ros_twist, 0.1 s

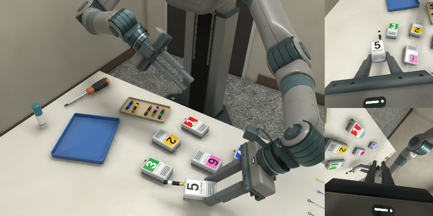R 563 346 203, -7 89 -45, -56 34 76, 18. L 737 560 67, 34 -54 -77, -85 -53 0, 49. Camera 1135 745 702, -58 -49 -65, -65 76 0

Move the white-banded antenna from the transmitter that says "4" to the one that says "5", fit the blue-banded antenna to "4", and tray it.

right_twist: {linear: {x: 0.000, y: 0.000, z: 0.000}, angular: {x: 0.00, y: 0.00, z: 0.00}}
right_gripper: {position: 0.018}
left_twist: {linear: {x: 0.001, y: 0.003, z: -0.103}, angular: {x: 0.00, y: 0.00, z: 0.00}}
left_gripper: {position: 0.039}
